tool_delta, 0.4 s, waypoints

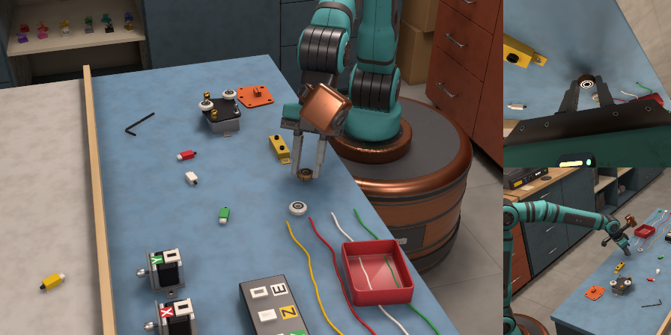R 86 670 961, -15 90 -41, 94 0 -35, 31. Camera 698, -1 57 82, 100 2 0

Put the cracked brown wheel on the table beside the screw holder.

R505499511500500500469
